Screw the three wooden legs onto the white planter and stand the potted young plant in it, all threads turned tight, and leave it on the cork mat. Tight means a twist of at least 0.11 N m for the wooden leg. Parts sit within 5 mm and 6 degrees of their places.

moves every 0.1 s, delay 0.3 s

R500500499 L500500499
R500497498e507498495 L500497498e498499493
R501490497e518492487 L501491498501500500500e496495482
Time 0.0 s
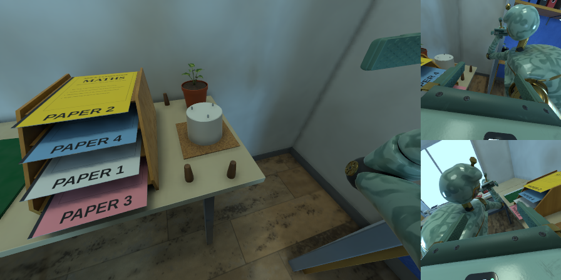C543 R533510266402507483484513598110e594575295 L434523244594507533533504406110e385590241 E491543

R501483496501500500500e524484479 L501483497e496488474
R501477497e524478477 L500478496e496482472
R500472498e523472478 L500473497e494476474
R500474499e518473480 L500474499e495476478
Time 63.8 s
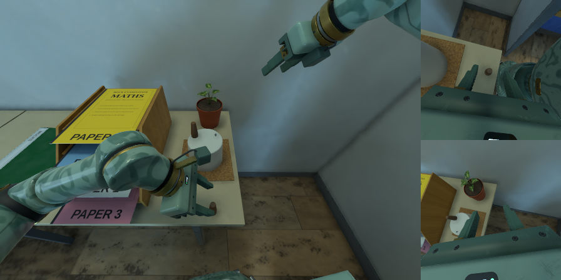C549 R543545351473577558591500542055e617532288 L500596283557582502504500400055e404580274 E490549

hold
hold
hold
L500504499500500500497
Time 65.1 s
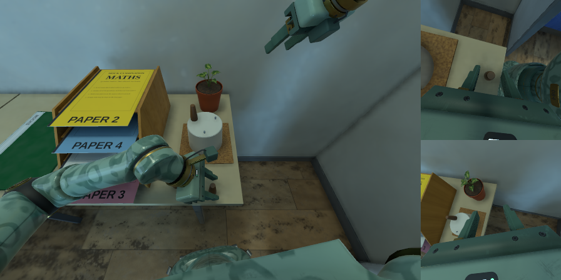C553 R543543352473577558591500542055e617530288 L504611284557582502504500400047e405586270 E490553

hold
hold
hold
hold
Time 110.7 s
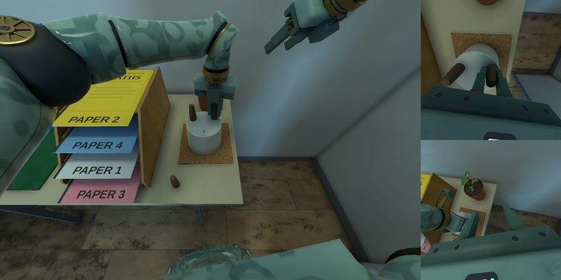C553 R543543352473577558591500542055e617530289 L504588340501600501596499473021e449526293 E490553

L499505499499553502500
L499505500499553502500
L499504500499554502500
L499504499499554502500
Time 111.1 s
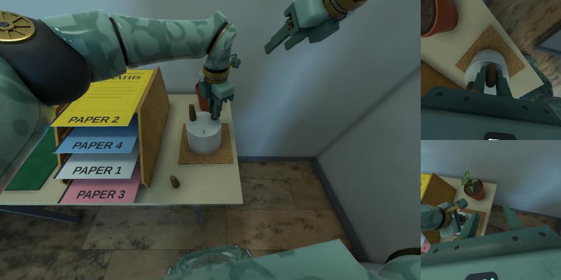C553 R543543352473577558591500542055e617530289 L504588340501600501548500412021e450525292 E490553

L499505499499553501500
L499505499498553501500
L499505499498553502500
L499504499498554502500
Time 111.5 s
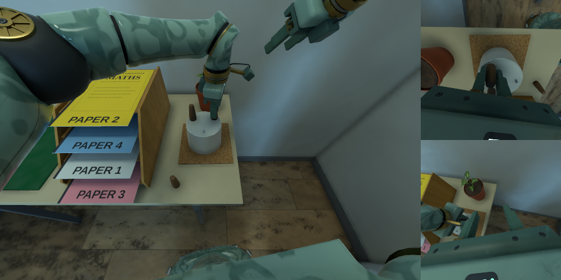C553 R543543352473577558591500542055e617530289 L504588340501600502461502408021e450524292 E490553

L499504499498550502510
L499504499498531502500
L500501499499507501500
L500497499500479501500
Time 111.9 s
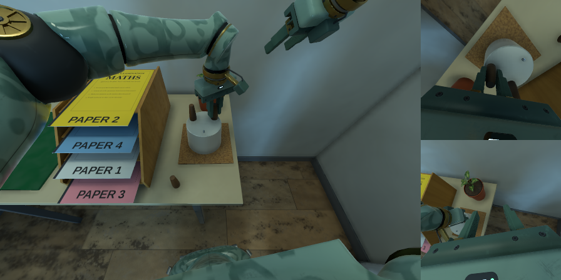C553 R543543352473577558591500542055e617530289 L504588340501600501411502455027e450524292 E490553

L499495499501458500500
L500496500502449499500
L500498500501448499500
L500499499501447499500
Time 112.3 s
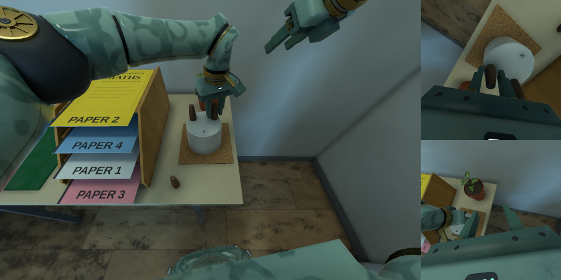C553 R543543352473577558591500542055e617530289 L504588340500600500413500450031e451524292 E490553

L500499499501448499500
L500499499501448499500
L500500499501447499500
L500500499501447499500
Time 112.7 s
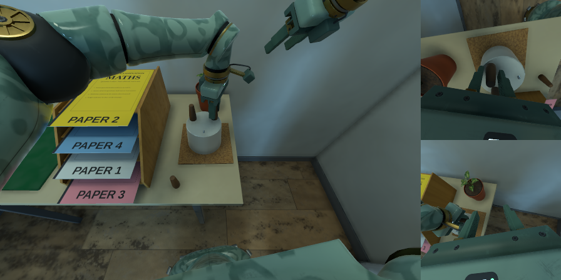C553 R543543352473577558591500542055e617530288 L504588340500600501475501403031e451524292 E490553

L500499499501448500500
L500499499501447500500
L500500500502448499500
L500500500502447499500
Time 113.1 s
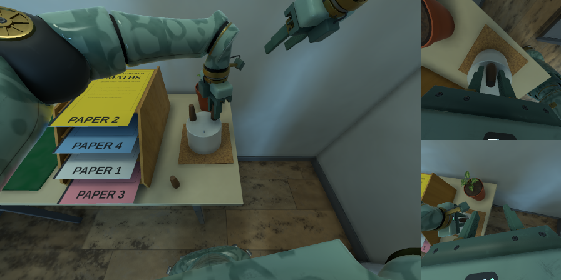C553 R543543352473577558591500542055e617530288 L504588339500600500552500415031e450524292 E490553

L500500499501447499500
L500500499501448499500
L500499500501448499500
L500499500501448499500
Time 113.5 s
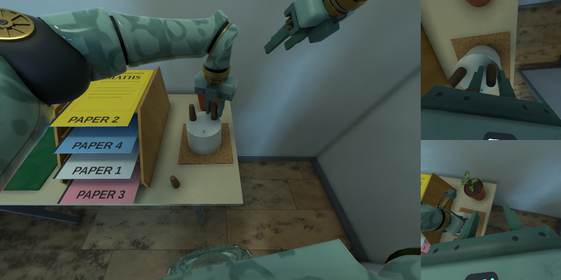C553 R543543352473577558591500542055e617530288 L504588340500600501598500478031e450525292 E490553

L500499499501448499500
L500499499501448500500
L500500499501448500500
L500500499501447499500
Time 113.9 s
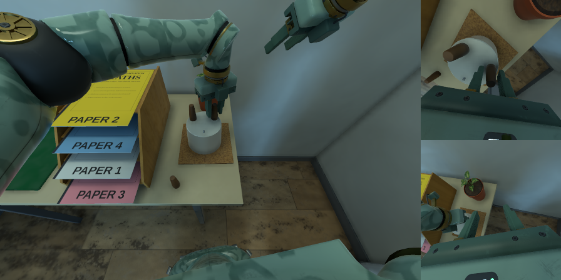C553 R543543352473577558591500542055e617530288 L504588340500600501584499555031e450526292 E490553

L500500499501447499500
L500499499501448499500
L500499500501448499500
L500500500501448499500
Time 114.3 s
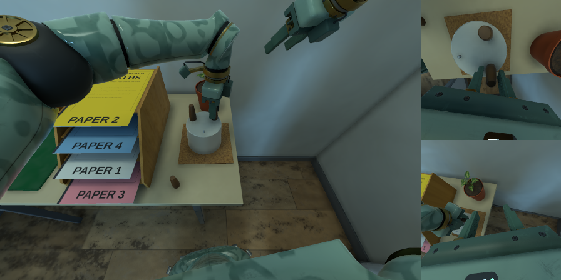C553 R543543352473577558591500542055e617530288 L504588340500600500519500598031e450526292 E490553

L500500499501450499500
L499499499501469500500
hold
L500499499500499500500
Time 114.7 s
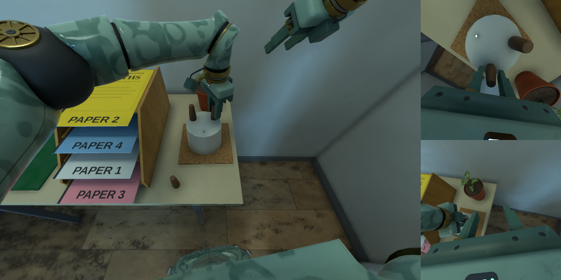C553 R543543352473577558591500542055e617530288 L504588340500600500444500583031e450527292 E490553

hold
L500499500500500500469
hold
hold
L500500499
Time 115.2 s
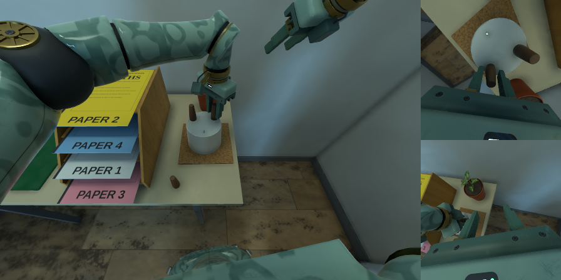C553 R543543352473577558591500542055e617530288 L504588339500600500429500571031e450527292 E490553

L500502499
L500504499
L500505499
hold
L500505499499504500500
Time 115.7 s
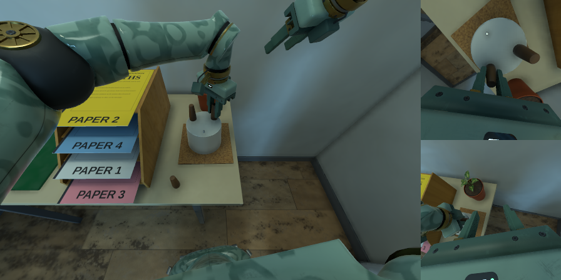C553 R543543352473577558591500542055e617530289 L504588340499600501429499571021e450527293 E490553

L500504499499523500500
L500504499499543500500
L500504499498551501500
L500504499498553501500
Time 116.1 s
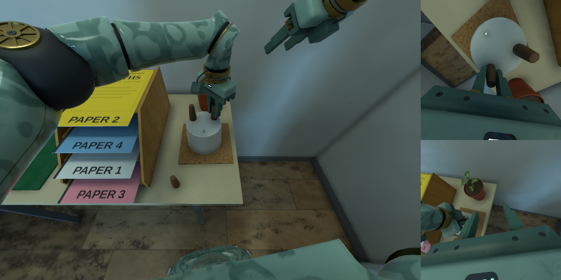C553 R543543352473577558591500542055e617530289 L504588340500600501434499575021e450528293 E490553

L500504499498553501500
L500504499498554501500
L500504499498554502500
L500505498498553502500
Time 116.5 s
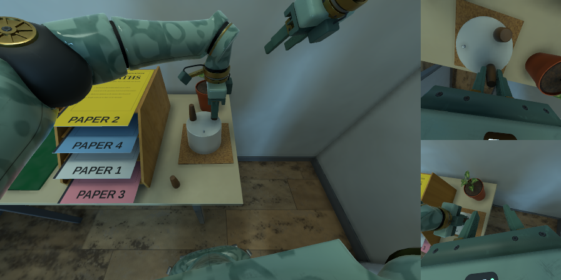C553 R543543352473577558591500542055e617530289 L504588340500600501504499600021e449527292 E490553

L500505498498553501500
L500504498498553501500
L499504498498554502500
L499505498498554502500
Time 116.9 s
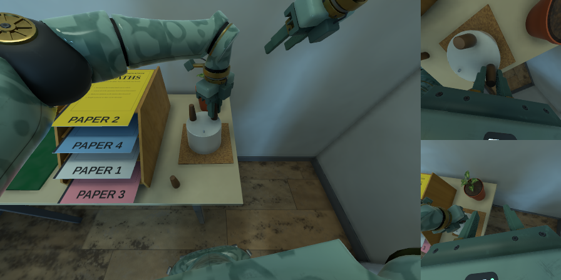C553 R543543352473577558591500542055e617530289 L504588340500600501575499566021e450526292 E490553

L499505498498553502500
L499504498499553502500
L499505498499554502500
L499505498499553503500
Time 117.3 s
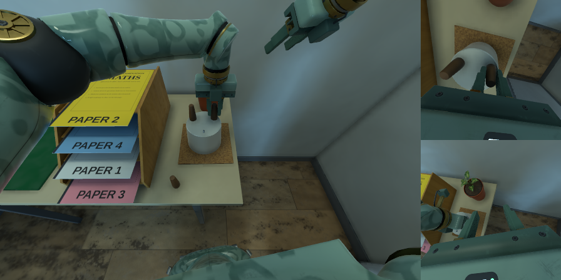C553 R543543352473577558591500542055e617530289 L504588340501600501600499493021e450525292 E490553

L499505499499553503500
L499505499499553502500
L499505499499554502500
L498505499499554502500
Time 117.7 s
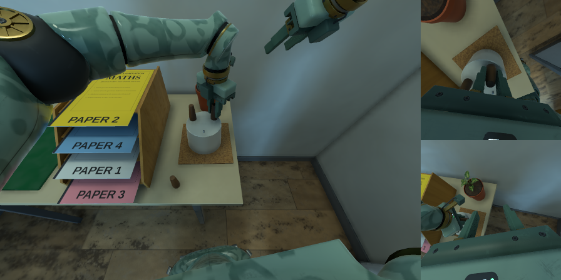C553 R543543352473577558591500542055e617530289 L504588340501600501564500423021e450524292 E490553

L498505499499553502500
L498505499498553502500
L498505499498553502500
L498505499498554502500
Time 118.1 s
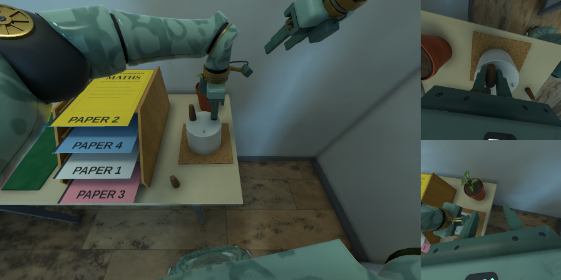C553 R543543352473577558591500542055e617530289 L504588340501600501489501401021e450524292 E490553

L498505499498554502500
L499504500498550502510
L499504500498531502500
hold
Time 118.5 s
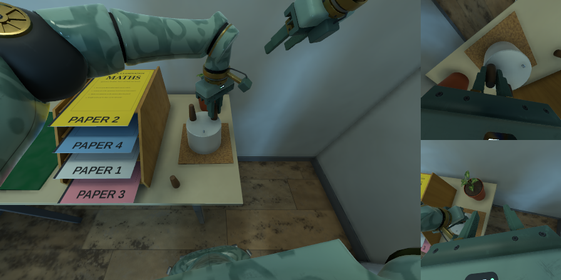C553 R543543352473577558591500542055e617530289 L504588340501600502421502439021e450524292 E490553

L499498498
L499495498500496500500
L500496499501478500500
L500498500501458500500
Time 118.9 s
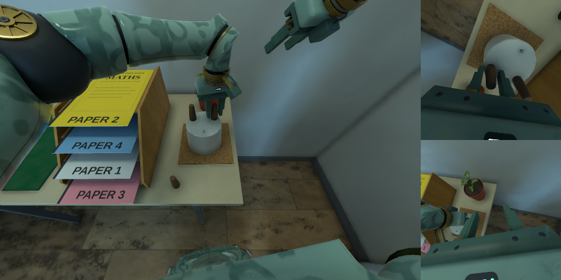C553 R543543352473577558591500542055e617530288 L504589340500600500404500472031e451524291 E490553

L500499500501449499500
L500499499501448499500
L500499499501447499500
L500499499501447499500
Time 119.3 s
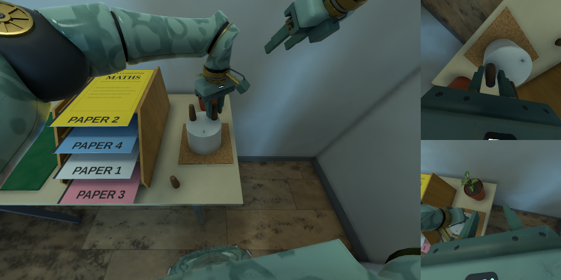C553 R543543352473577558591500542055e617530288 L504588340500600500424500435031e451523291 E490553

L500499500501448499500
L500500500501448499500
L500500499501447500500
L500500499502448500500
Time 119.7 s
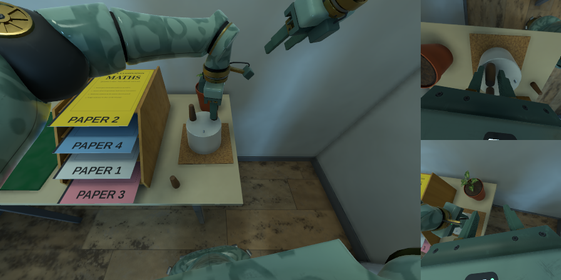C553 R543543352473577558591500542055e617530288 L504588339500600500494500400031e451523291 E490553

L500499500502447499500
L499499500501447499500
L499500499501447499500
L500500499501447499500
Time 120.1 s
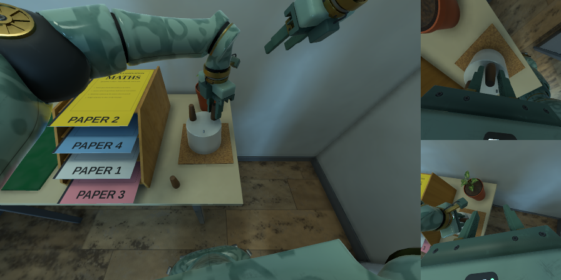C553 R543543352473577558591500542055e617530288 L504588339500600501568501426031e451524291 E490553

L501499499501448499500
L501499499501448500500
L500500499501447500500
L500500499501448499500
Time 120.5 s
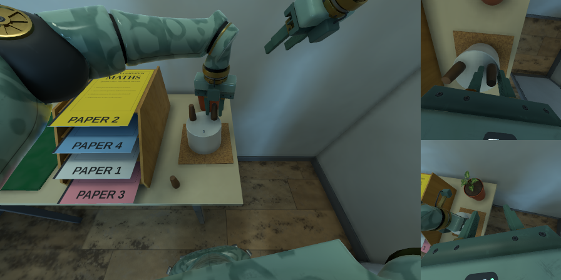C553 R543543352473577558591500542055e617530288 L504588340500600500600500498031e450524292 E490553

L500500500501448499500
L500499500501447499500
L500499499501447499500
L499500499501448500500
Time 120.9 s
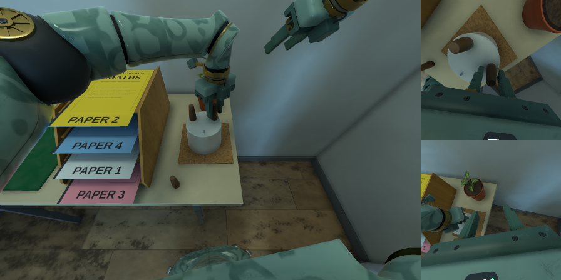C553 R543543352473577558591500542055e617530288 L504588339500600500572500570031e450525292 E490553

L500500499501447500500
L500499500501447499500
L500499500502448499500
L500499499501451499500
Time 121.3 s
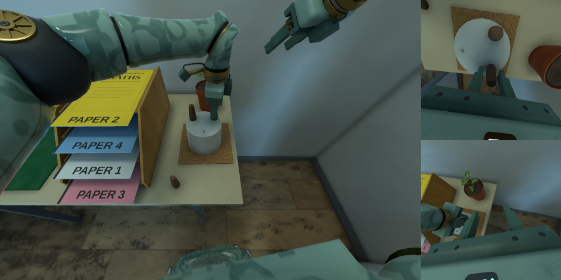C553 R543543352473577558591500542055e617530288 L504588340500600500499500600031e450525292 E490553

L500499499500470499500
L500500499500489500500
hold
hold
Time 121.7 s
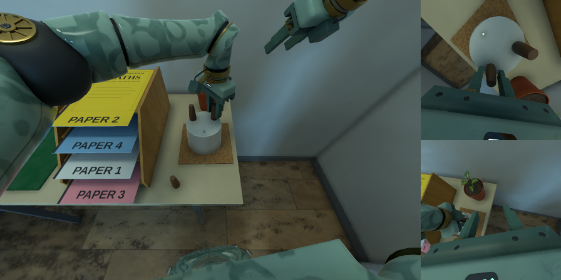C553 R543543352473577558591500542055e617530288 L504587340500600500432500574031e450526292 E490553

L500499500500501500469
hold
hold
L499502499
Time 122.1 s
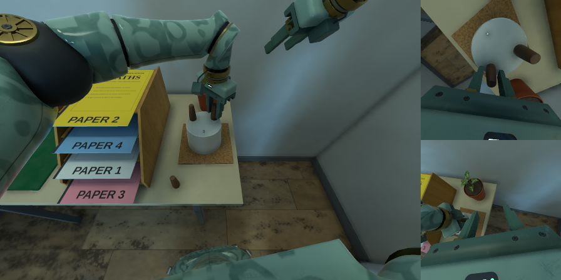C553 R543543352473577558591500542055e617530288 L504588339500600500429500571029e450526292 E490553

L499504499
L500506499
L500507499
hold
L499506499500504500500
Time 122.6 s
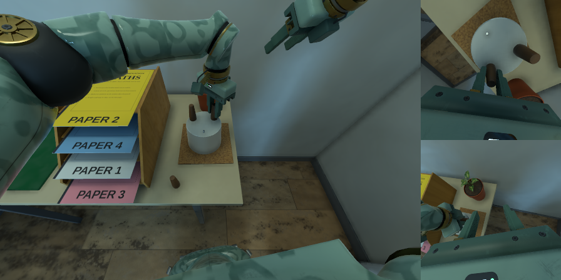C553 R543543352473577558591500542055e617530289 L504588340500600500430500571022e450526292 E490553

L499506499500522501500
L499506499499542501500
L499506499499552502500
L499506499499554502500
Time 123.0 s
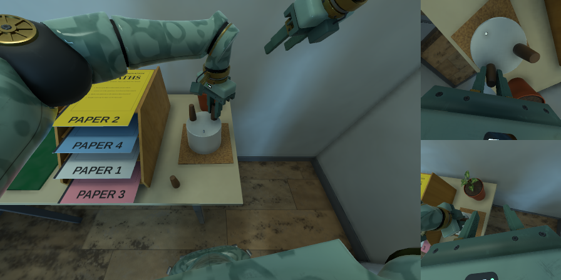C553 R543543352473577558591500542055e617530289 L504588340500600501435500576022e450526292 E490553

L500506499498554502500
L500505499498554502500
L499506499498554502500
L499506499498554501500
